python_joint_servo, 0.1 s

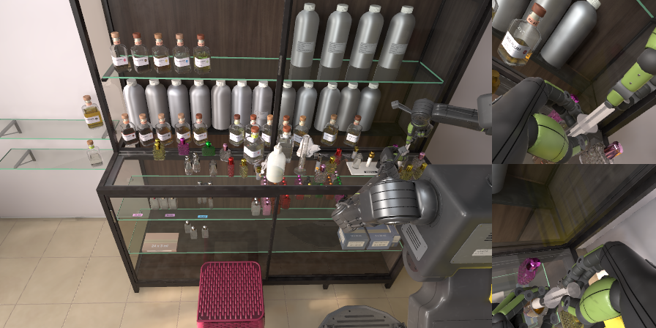R joints 92 23 -95 83 56 -96 104, 594 -149 168, 1 0 -100, 70 -71 0, 9, tips 15 34 125, 24 58 125, 6 58 125, -10 40 62, -21 40 56. L joints 33 1 -51 76 -21 -25 129, 595 -143 93, 36 -90 -24, -93 -37 0, 15, tips 15 -31 124, 24 -60 126, 7 -60 125, -10 -43 56, -22 -41 51. Torso joints 434. Base. Camera -468 614 913, 77 -5 -64, -4 -100 3
right.servo_j([1.607, 0.405, -1.653, 1.444, 0.979, -1.672, 1.823])
right.gripper.move(0.009)
right.move_thumb(0.015, 0.034, 0.125)
right.move_index(0.024, 0.058, 0.125)
right.move_middle(0.006, 0.058, 0.125)
right.move_ring(-0.010, 0.040, 0.062)
right.move_little(-0.021, 0.040, 0.056)
left.servo_j([0.574, 0.026, -0.888, 1.324, -0.360, -0.439, 2.246])
left.gripper.move(0.015)
left.move_thumb(0.015, -0.031, 0.124)
left.move_index(0.024, -0.060, 0.126)
left.move_middle(0.007, -0.060, 0.125)
left.move_ring(-0.010, -0.043, 0.056)
left.move_little(-0.022, -0.041, 0.051)
torso.move(0.434)
base.move(0.000, 0.000, 0.000)

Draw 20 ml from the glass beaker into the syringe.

right.servo_j([1.614, 0.403, -1.646, 1.442, 0.985, -1.679, 1.815])
right.gripper.move(0.007)
right.move_thumb(0.015, 0.036, 0.124)
right.move_index(0.024, 0.057, 0.125)
right.move_ring(-0.010, 0.040, 0.063)
right.move_little(-0.021, 0.039, 0.057)
left.servo_j([0.573, 0.025, -0.888, 1.323, -0.361, -0.438, 2.246])
left.gripper.move(0.000)
left.move_thumb(0.018, -0.054, 0.116)
left.move_index(0.022, -0.048, 0.121)
left.move_middle(0.006, -0.051, 0.121)
left.move_little(-0.021, -0.041, 0.051)
